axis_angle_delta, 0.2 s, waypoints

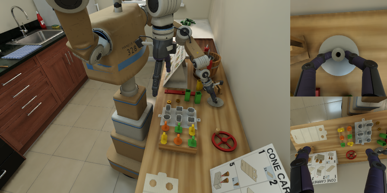R 342 -301 453, 0 0 -100, 0 100 0, 126, tips 0 -74 146, 0 74 147. L 571 167 29, 49 9 -86, 18 -98 0, 24, tips 0 20 146, 0 -20 146. Base. Camera 480 -727 760, -34 68 -65, 92 39 -6

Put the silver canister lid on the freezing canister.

right position: 0.0 0.0 0.0; index: 0.0 0.0 0.0
left position: 0.0 0.0 0.0; gripper: 0.9; thumb: 0.0 -1.6 -0.6; index: 0.0 2.3 -1.0
base: 0.0 0.0 0.0
